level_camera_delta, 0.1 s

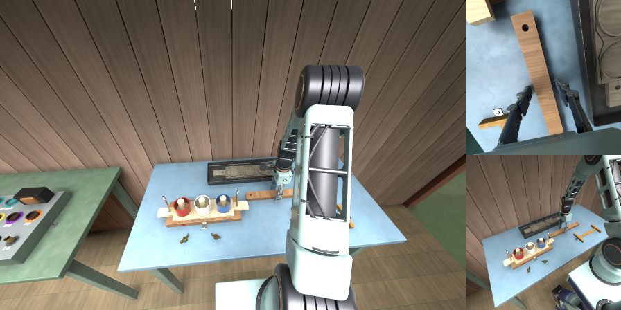R 211 690 486, 1 100 0, -9 0 100, 60. Base. Camera 718, 0 67 74, 100 0 0

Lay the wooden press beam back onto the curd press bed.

R499501500500500500500 B500500500
